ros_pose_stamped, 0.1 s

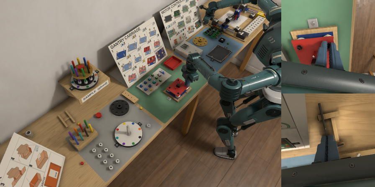R 480 -553 869, 13 -37 -92, -21 -92 34, 3. L 481 215 913, 1 1 -100, -73 69 0, 7. Base. Camera 457 1159 1946, 21 -59 -78, -94 -33 0
right_pose: {position: {x: 0.4796, y: -0.5530, z: 0.8692}, orientation: {x: 0.976, y: -0.092, z: 0.083, w: 0.181}}
right_gripper: {position: 0.0033}
left_pose: {position: {x: 0.4815, y: 0.2148, z: 0.9132}, orientation: {x: -0.395, y: 0.919, z: 0.004, w: 0.007}}
left_gripper: {position: 0.0068}
base: {forward: 0.0000, left: 0.0000, turn_left: 0.000}

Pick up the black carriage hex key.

right_pose: {position: {x: 0.4783, y: -0.5524, z: 0.8792}, orientation: {x: 0.976, y: -0.092, z: 0.082, w: 0.180}}
right_gripper: {position: 0.0003}
left_pose: {position: {x: 0.4814, y: 0.2156, z: 0.9123}, orientation: {x: -0.157, y: 0.988, z: 0.006, w: 0.004}}
left_gripper: {position: 0.0000}
base: {forward: -0.0002, left: 0.0000, turn_left: 0.000}
